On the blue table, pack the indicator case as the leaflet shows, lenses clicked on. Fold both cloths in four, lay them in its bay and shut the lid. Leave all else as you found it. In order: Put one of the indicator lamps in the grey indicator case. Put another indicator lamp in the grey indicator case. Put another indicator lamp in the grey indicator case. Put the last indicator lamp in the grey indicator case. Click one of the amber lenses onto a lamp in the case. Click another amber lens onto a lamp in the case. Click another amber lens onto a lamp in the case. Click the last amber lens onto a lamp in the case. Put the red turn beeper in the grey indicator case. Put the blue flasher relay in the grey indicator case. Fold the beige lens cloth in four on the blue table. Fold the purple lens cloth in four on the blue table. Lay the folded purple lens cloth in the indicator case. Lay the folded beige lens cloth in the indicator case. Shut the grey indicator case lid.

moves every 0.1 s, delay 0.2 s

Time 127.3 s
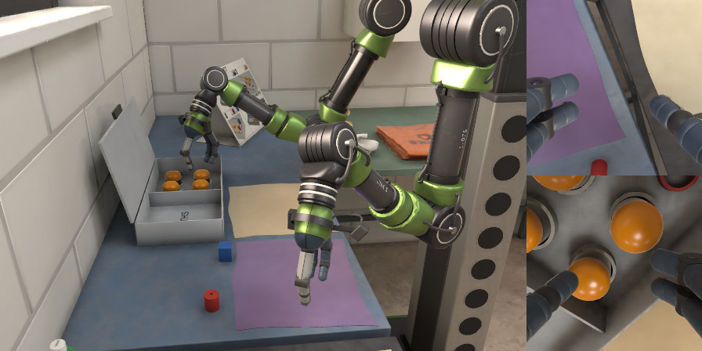C524 R457621547500600500563500578053t500464645i512534646m488535646e545604561 L523616400500600500464500407052t500535646i512466646m488466646e590612448

R510500447500495500500
R510500447500494500500
R509500447500494500500
R509500447499495500500
R509500447499495500500
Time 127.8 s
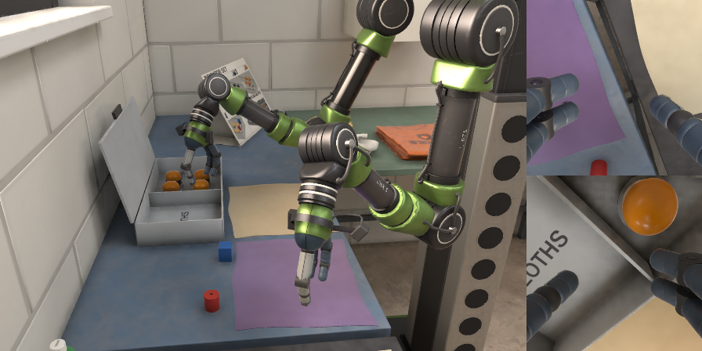C524 R461621523500600501556500583053t500464645i512534646m488535646e547604553 L523616400500600500464500407052t500535646i512466646m488466646e590612448

R510500447499495500500
R510500447500495500500
R509500448500495500500
R509500448500494500500
R509500447499494500500
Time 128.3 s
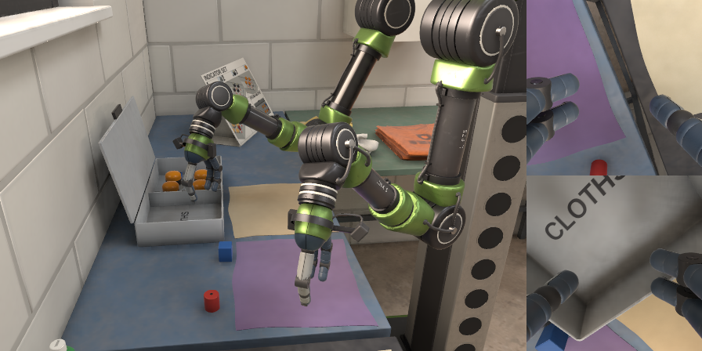C524 R464621499500600501550499587053t500464645i512534646m488535646e546603545 L523616400500600500464500407052t500535646i512466646m488466646e590612448

R510500447499495500500
R510500447499495500500
R510500448500495501500
R509499448500495501500
R509499448499495500500
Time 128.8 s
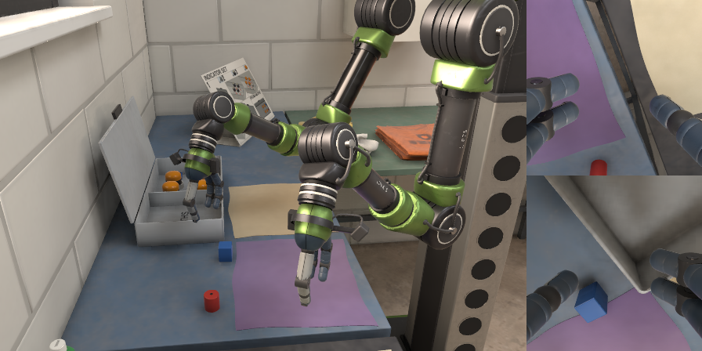C524 R468621475501600500542499591053t500464645i512534646m488535646e543599535 L523616400500600500464500407052t500535646i512466646m488466646e590612448

R509500448499495500500
R509500448499495500500
R509499448499495501500
R510499448499494501500
R510500448500494500500
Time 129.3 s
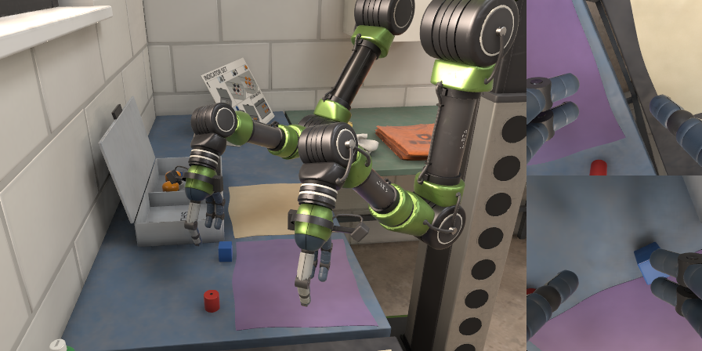C524 R472622452500600501535499594053t500464645i512534646m488535646e541593523 L523616400500600500464500407052t500535646i512466646m488466646e591612448

R510500448500495500500
R509500448499495500500
R509501451499495501500
R507507462499496501500
R505514476
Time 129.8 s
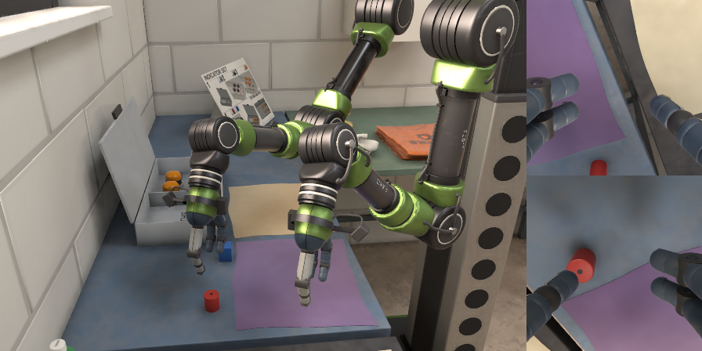C524 R475622428500600501527499596053t500464645i512534646m488535646e538582509 L523616399500600500464500407052t500535646i512466646m488466646e591612448

R503518489499499500500
R502516497
R501511500
hold
hold
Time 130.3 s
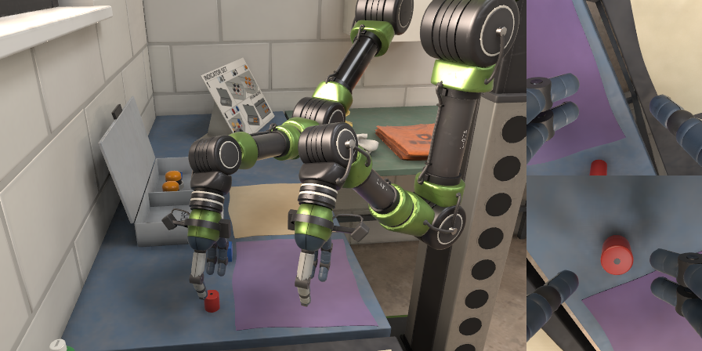C524 R477629419500600501524499597053t500464645i512534646m488535646e537576502 L523616400500600500464500407052t500535646i512466646m488466646e591612448

hold
R501501502t500504500i500496500m500496500
R501504502t500505500i500495500
R501507502t500505500m500495500
R501510501t500504500i500496500m500496500
R501511501t500507498i500495499m500495499
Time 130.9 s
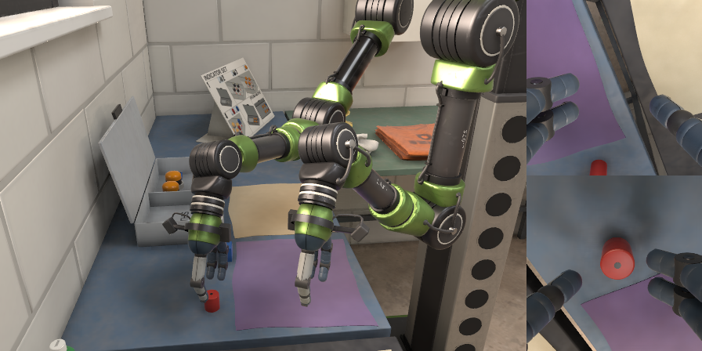C524 R477631419500600500524500597046t500468646i512531646m488532646e537576502 L523616400500600500464500407052t500535646i512466646m488466646e591612448

R502512501t500501500i500499500m500498500
R502511501t500506499i500496500m500496500
R502510501t500498501i500501501m500500501
R501507502
R501504501
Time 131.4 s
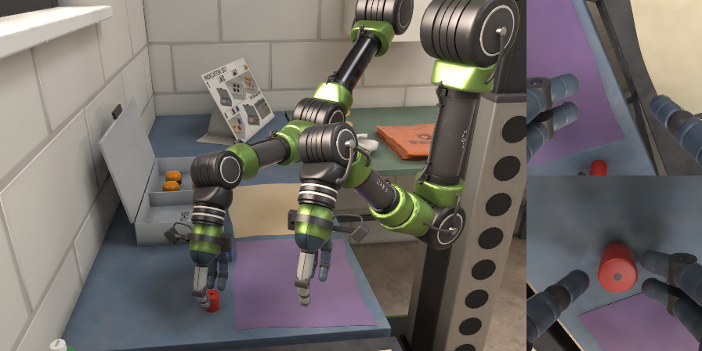C524 R477636419500600500524500597035t500474645i512526646m488527646e537576502 L523616400500600500464500407052t500535646i512466646m488466646e591612448

Ri500501500
R501500501
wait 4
R501499502
hold
hold
hold
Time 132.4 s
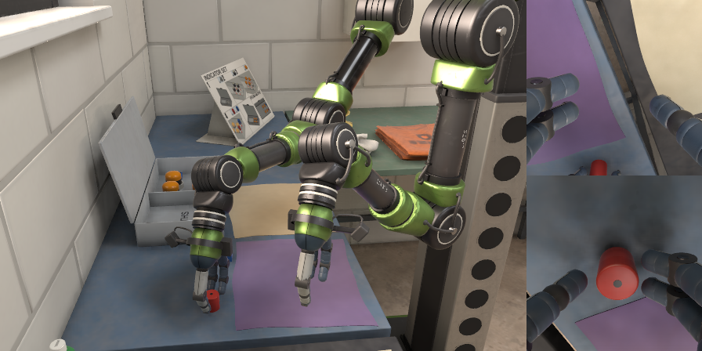C524 R477638419500600500524500597039t500471646i512528647m488527647e537576503 L523616400500600500464500407052t500535646i512466646m488466646e591612448

Rt500504500i500495500m500496500
Rt500505500m500495500
Rt500505500i500495500m500495500
Rt500505500i500495500m500495500
Rt500505500i500495500m500495500
Rt500505500i500495500m500495500
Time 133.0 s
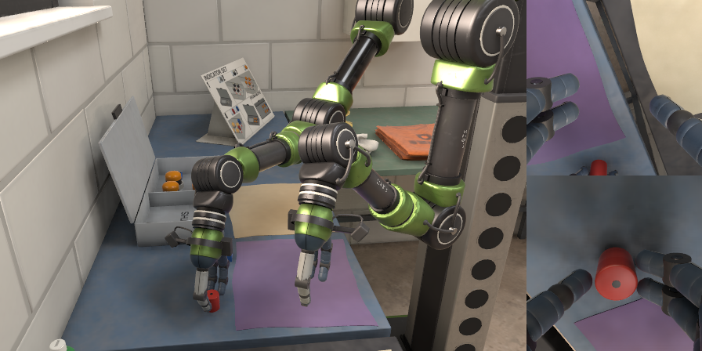C524 R477638419500600500524500597031t500475645i512524647m488523647e537576503 L523616400500600500464500407052t500535646i512466646m488466646e591612448

Rt500505500i500494500m500495500
Rt500503499i500497499m500498499
Rt500507497i500494498m500495498
Rt500512495i500491496m500491496
Rt500513495i500490496m500490497
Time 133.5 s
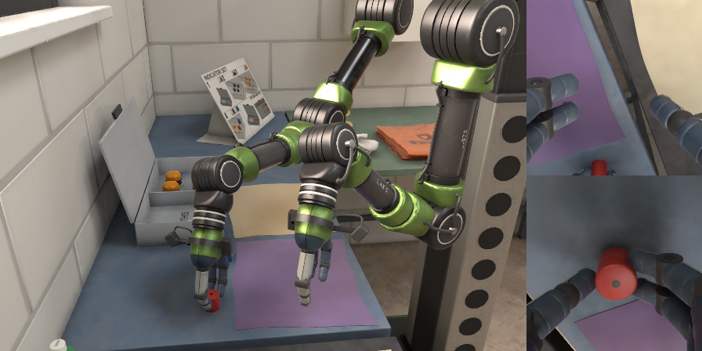C524 R477638419500600500524500597023t500479646i512520647m488519647e537576503 L523616400500600500464500407052t500535646i512466646m488466646e591612448

Ri500489496
Rm500490497
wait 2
R501489502
R501478502
R501463501
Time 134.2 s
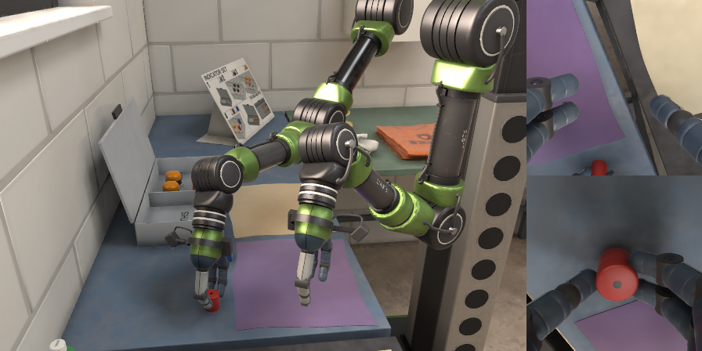C524 R477638419500600500524500597021t500481645i512519647m488519646e537576503 L523616400500600500464500407052t500535646i512466646m488466646e591612448

R501453502
R500452508499501500500
R499459517499502500500
R496475532500505500500
R494488544500508500500
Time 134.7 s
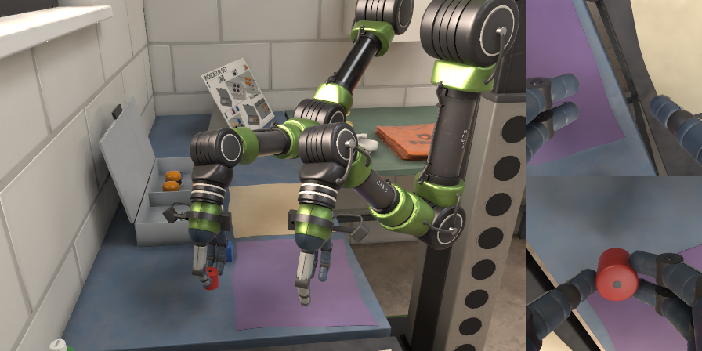C524 R477621421500600499525501597021t500481645i512519647m488519646e537578504 L523616399500600500464500407052t500535646i512466646m488466646e591612448

R493497552501510500500
R493499555501510500500
R493499556500510499500
R493499556500509499500
R493500556500510500500
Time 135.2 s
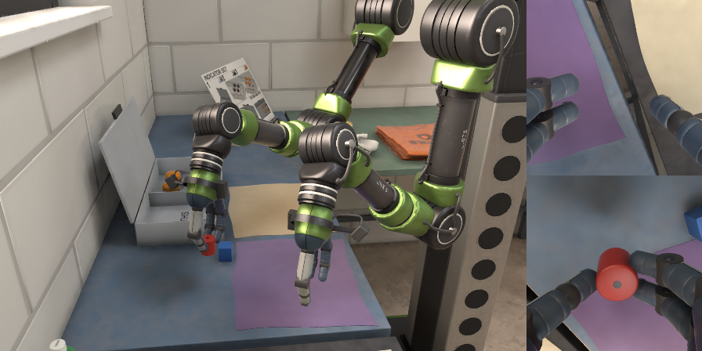C524 R474616438499600499535501593021t500481645i512519647m488519646e539587514 L523616400500600500464500407052t500535646i512466646m488466646e590612448

R493500555501510500500
R493500555501510500500
R492499555501510500500
R492500555501509500500
R492500555500509500500
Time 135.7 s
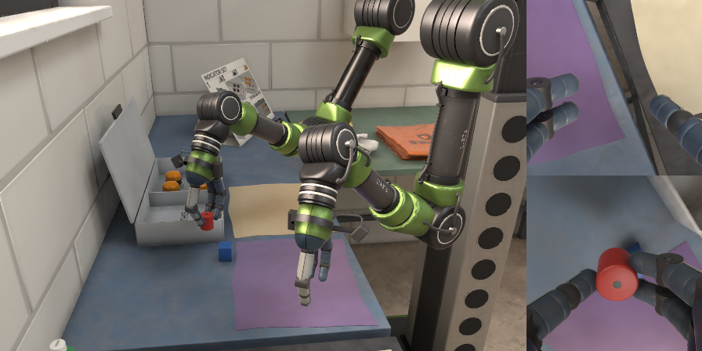C524 R471616463500600499549501587021t500481645i512519647m488519646e542596527 L523616400500600500464500407052t500535646i512466646m488466646e590612448

R493500556500510499500
R493499556500510500500
R493499555501510500500
R493500555501510500500
R493500555501510500500
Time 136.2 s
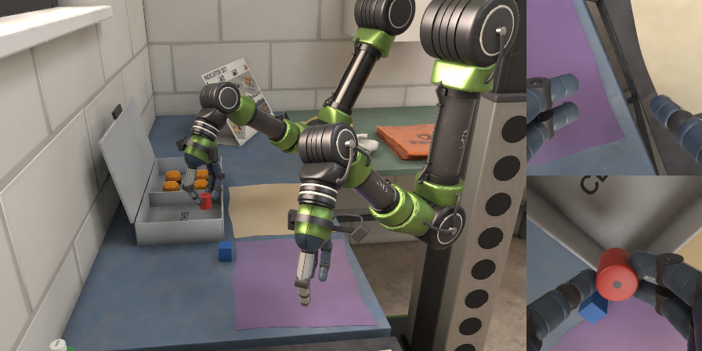C524 R467617489500600499563501578021t500481645i512519647m488519646e546602540 L523616400500600500464500407052t500535646i512466646m488466646e590612448

R493500555500511500500
R493499555500512500500
R492499555500513500500
R492499555501514500500
R492500555501515500500
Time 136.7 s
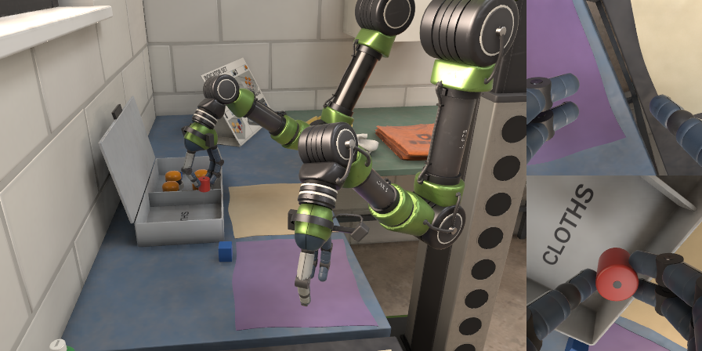C524 R464617511500600499574501567021t500481645i512519647m488519646e548604547 L523616400500600500464500407052t500535646i512466646m488466646e590612448

R493500555501515500500
R493500555500515500500
R493499555500515500500
R492499555500515500500
R492499555501515500500
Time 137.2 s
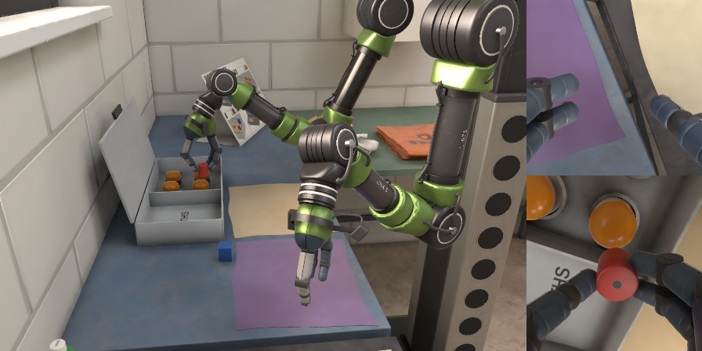C524 R460617536500600499587501549021t500481645i512519647m488519646e549605555 L523616400500600500464500407052t500535646i512466646m488466646e590612448

R492500555501515500500
R492500555501515500500
R493501553501514500500
R494510544500512500500
R496521533500509500500
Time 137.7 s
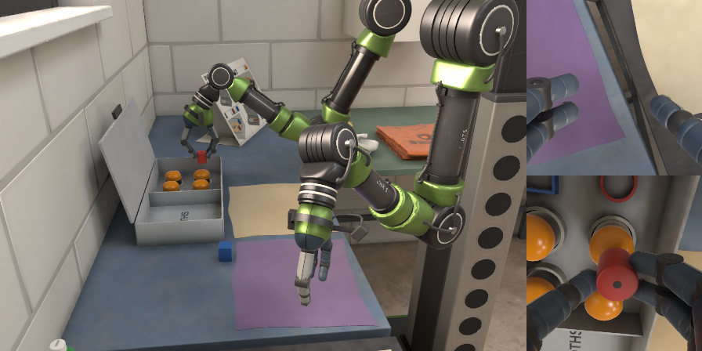C524 R456617563500600499597500526021t500481645i512519647m488519646e547604563 L523616400500600500464500407052t500535646i512466646m488466646e590612448

R499530519
R500534508
R501530501
R501522500
R501512500
